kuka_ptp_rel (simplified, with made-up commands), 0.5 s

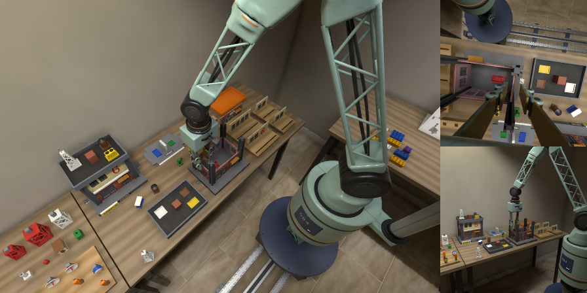R joints 48 26 127 0 27 30, 416 -433 125, 1 -1 -100, 98 19 1, 36. Torso joints 30. Base. Camera 640 36 930, -33 -49 -80, -83 55 1

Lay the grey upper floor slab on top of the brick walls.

PTP_REL {A1 1.92, A2 -3.37, A3 -10.36, A4 -0.05, A5 13.79, A6 -1.85}
GRIP(36.0)
